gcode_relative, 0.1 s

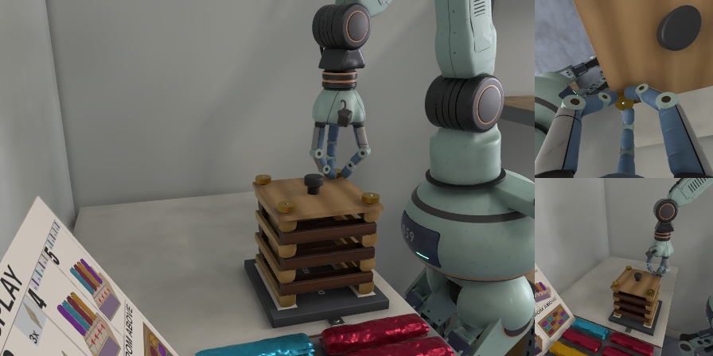R 295 90 194, -1 -1 -100, 68 -73 0, 20, tips 0 -18 144, 18 -1 143, -11 15 144. Base. Camera 637 850 444, -25 -92 -31, -96 27 0

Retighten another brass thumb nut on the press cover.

G91 G1 X-0.5 Y-0.1 Z-0.2 A-0.1 B0.1 C-1.2 S5.0
M100 (index) -1.3 0.7 0.6
M100 (middle) -1.1 -1.8 0.5
